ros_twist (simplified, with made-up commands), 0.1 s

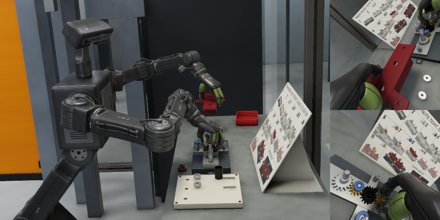R 487 -31 60, 1 1 -100, 100 -8 1, 29, tips 15 25 124, 23 69 125, 7 68 125, -10 40 65, -22 39 58. L 487 317 132, -1 0 -100, -84 54 1, 62, tips 15 -10 124, 24 -92 125, 7 -82 125, -10 -43 56, -22 -42 51. Base. Camera 525 -1689 703, -12 95 -28, 99 10 -7

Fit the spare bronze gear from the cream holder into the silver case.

right_twist: {linear: {x: 0.002, y: 0.002, z: 0.043}, angular: {x: 0.00, y: 0.00, z: 0.00}}
right_gripper: {position: 0.029}
right_thumb: {thumb_x: 0.000, thumb_y: 0.000, thumb_z: 0.000}
right_index: {index_x: 0.000, index_y: 0.000, index_z: 0.000}
right_middle: {middle_x: 0.000, middle_y: 0.000, middle_z: 0.000}
right_ring: {ring_x: 0.000, ring_y: 0.000, ring_z: 0.000}
right_little: {little_x: 0.004, little_y: 0.001, little_z: 0.010}
left_twist: {linear: {x: 0.000, y: 0.000, z: 0.000}, angular: {x: 0.00, y: 0.00, z: 0.00}}
left_gripper: {position: 0.047}
left_thumb: {thumb_x: 0.000, thumb_y: 0.000, thumb_z: 0.000}
left_index: {index_x: 0.000, index_y: 0.000, index_z: 0.000}
left_middle: {middle_x: 0.000, middle_y: 0.000, middle_z: 0.000}
left_ring: {ring_x: 0.000, ring_y: 0.000, ring_z: 0.000}
left_little: {little_x: 0.000, little_y: 0.000, little_z: 0.000}
cmd_vel: {linear: {x: 0.000, y: 0.000}, angular: {z: 0.00}}
